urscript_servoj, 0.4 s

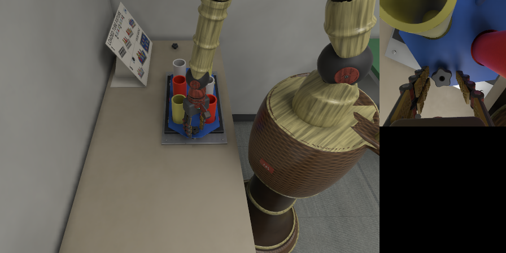R joints 51 20 46 105 -1 8 47, 287 -319 75, 0 -1 -100, -99 11 0, 54. Torso joints 412. Base. Camera 700 205 895, -38 -51 -77, -81 59 1
servoj([0.8915, 0.3552, 0.7954, 1.8395, -0.0245, 0.1377, 0.8159])
rq_move(150)
set_torso([0.412])
set_base([0.000, 0.000, 0.0000])

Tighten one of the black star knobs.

servoj([0.8950, 0.3795, 0.7576, 1.8629, 0.0155, 0.1247, -0.1573])
